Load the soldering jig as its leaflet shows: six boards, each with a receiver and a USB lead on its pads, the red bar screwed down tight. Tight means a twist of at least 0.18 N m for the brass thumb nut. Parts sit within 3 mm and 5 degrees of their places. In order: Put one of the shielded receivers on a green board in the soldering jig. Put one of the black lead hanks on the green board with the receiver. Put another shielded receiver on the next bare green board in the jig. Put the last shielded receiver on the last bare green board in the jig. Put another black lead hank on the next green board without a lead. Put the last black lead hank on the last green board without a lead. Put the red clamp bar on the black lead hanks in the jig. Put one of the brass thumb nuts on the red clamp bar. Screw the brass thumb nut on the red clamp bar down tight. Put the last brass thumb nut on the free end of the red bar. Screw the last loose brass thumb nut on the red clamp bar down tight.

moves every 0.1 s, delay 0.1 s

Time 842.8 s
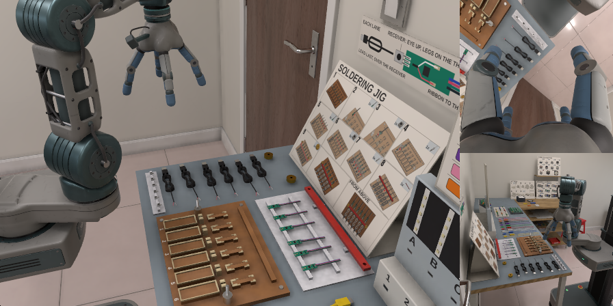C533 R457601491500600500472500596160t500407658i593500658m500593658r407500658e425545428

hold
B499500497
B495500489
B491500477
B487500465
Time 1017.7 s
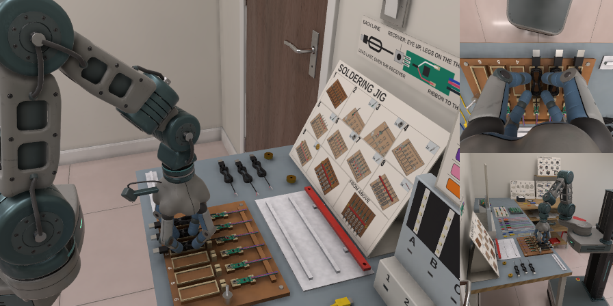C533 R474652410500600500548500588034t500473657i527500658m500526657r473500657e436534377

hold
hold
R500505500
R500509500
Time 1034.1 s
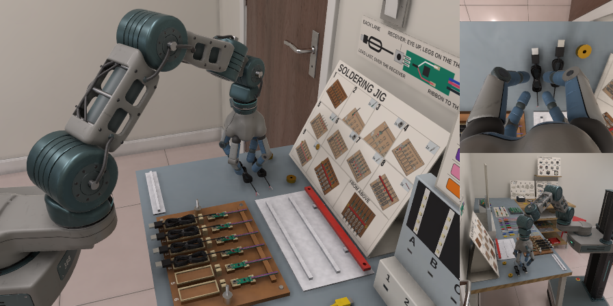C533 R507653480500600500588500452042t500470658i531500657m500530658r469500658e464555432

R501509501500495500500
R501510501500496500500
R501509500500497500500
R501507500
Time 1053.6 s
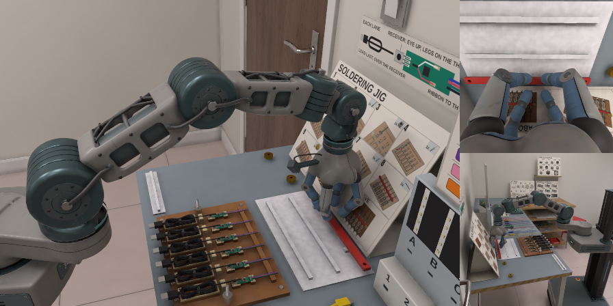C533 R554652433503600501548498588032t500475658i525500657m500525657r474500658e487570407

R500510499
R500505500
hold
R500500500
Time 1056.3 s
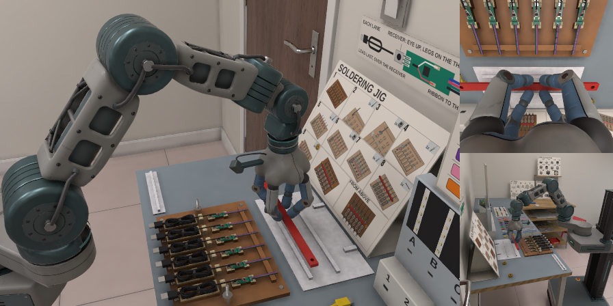C533 R522646424504600501548497588023t500479657i521500657m500521657r479500657e463547393

R445500484
R446500484
R452500486
R460500488
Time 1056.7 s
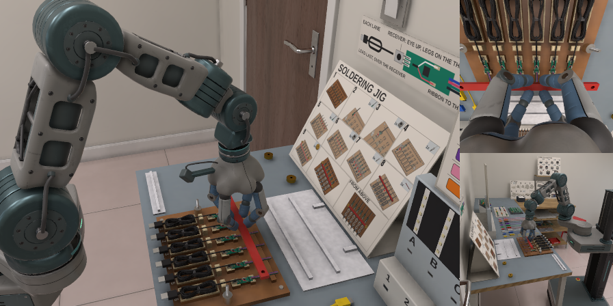C533 R499646417504600502548497588023t500479657i521500657m500521657r479500657e447538384

R472500492
R483500495
R493500498
hold
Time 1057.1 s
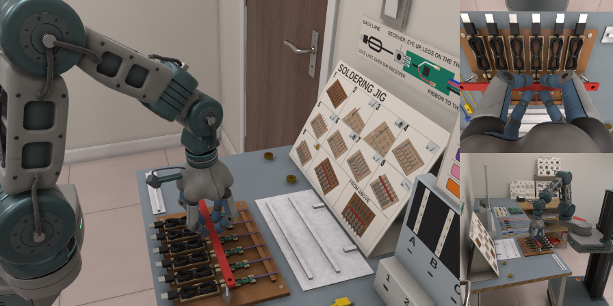C533 R486646413504600502548497588023t500479657i521500657m500521657r479500657e439535379

R500500500
hold
hold
R500501500500501500500
R500502500
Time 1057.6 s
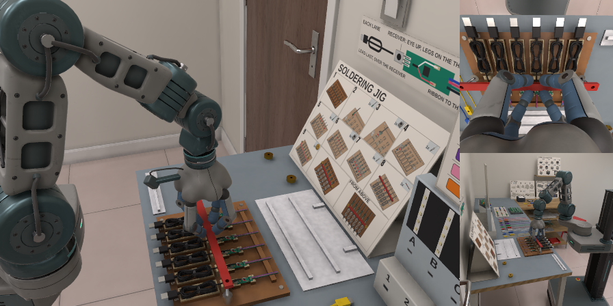C533 R485646413503600501548497588023t500479657i521500657m500521657r479500657e439535379

hold
hold
hold
R500502500
R500505500
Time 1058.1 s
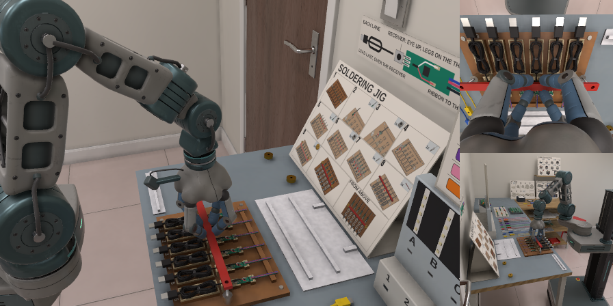C533 R485647413503600501549497587023t500479657i521500657m500521657r479500657e439535379

R500506500
R500505500
R500503500
hold
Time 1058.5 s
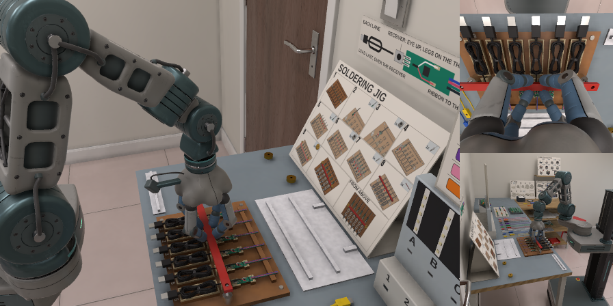C533 R485649413503600501549497587023t500479657i521500657m500521657r479500657e440536380

hold
hold
R500504500
R500508500
R500508500i486499494r515499493
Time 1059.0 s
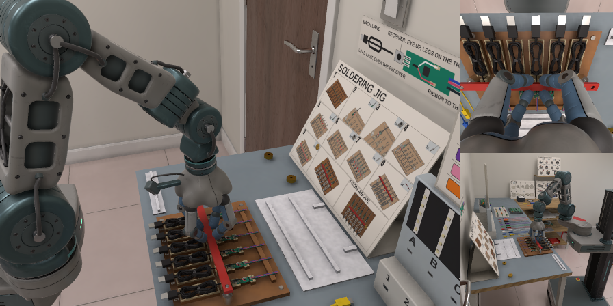C533 R485650413503600501549497587023t500479657i521500657m500521657r479500657e441536380

R500506500i486499494r515499493
Ri486499494r515499493
Ri487499494r515499493
Rt500508497i487499494r515499493
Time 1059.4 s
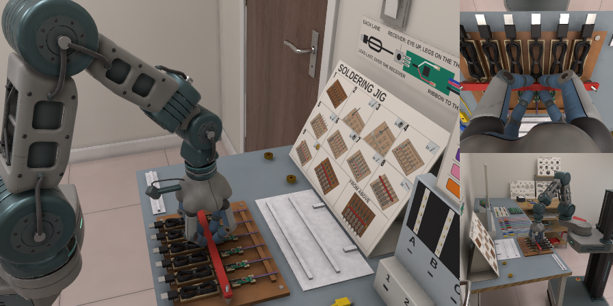C533 R485652413503600501549497587022t500479657i521500657m500521657r479500657e442536381

Ri487499494r515499493
Rt500506498i490499496m500490496r511499495
Rt500502499i496500498m500497498r504500498
Rt500499500i501500500m500501500r499500500
Rt500497500i503500500m500503500r497500500
Rt500495500i505500500m500505500r495500500
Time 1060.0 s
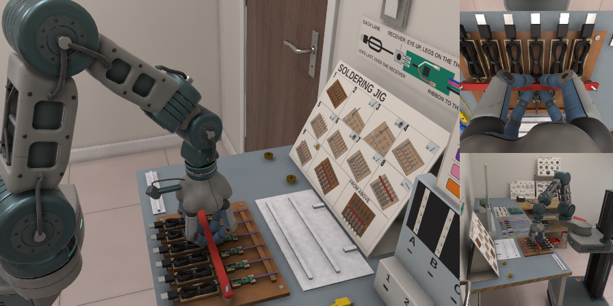C533 R486652413503600501549497587024t500479657i522500657m500522657r478500657e442536381

Rt500491501i508500500m500508500r492500500
Rt500491501
Rt500496500i504500500m500504500r496500500
Rr499500500
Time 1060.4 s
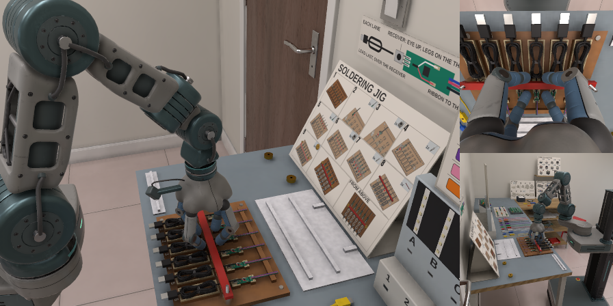C533 R485653413503600501549497587040t500470657i529500657m500529657r470500658e442537381

Rt500501500
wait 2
R500495500t500501500i499500500m500498500r503500499
R501489501t500506498i491500497m500491497r511500496
R506482507t500501499i498500499m500498499r503500499
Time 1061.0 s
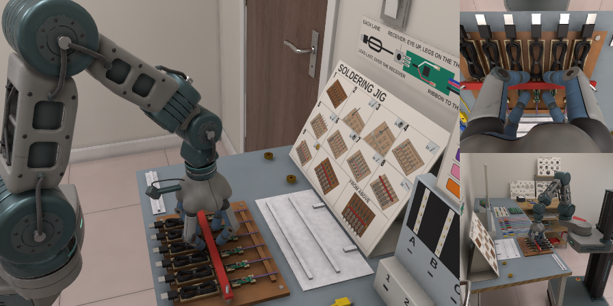C533 R485652413503600501549497587041t500470657i531500657m500530657r470500657e442536381

R513480516t500506498i490500497m500491497r509500497
R523486528t500500501i501500502m500501502r498500502
R531494538499500501500t500503500i496500499m500495499r504500499
R536500543t500499501i503500502m500503502r496500502
